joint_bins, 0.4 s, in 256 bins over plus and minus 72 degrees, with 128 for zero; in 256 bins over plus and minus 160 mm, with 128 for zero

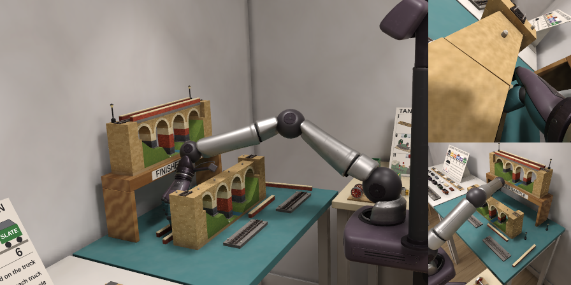R joints 6 59 40 54 2 63 -76, 657 230 37, 0 0 -100, 3 100 0, 24, tips 15 28 124, 23 66 126, 6 67 125, -10 40 66, -22 39 60. Torso joints 530. Camera -161 1477 643, 46 -86 -23, -88 -46 -6

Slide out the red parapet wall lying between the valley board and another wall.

128 129 128 129 128 127 128 63 128 128 128 128 128 128 128 128 128 128 128 128 128 128 128 128
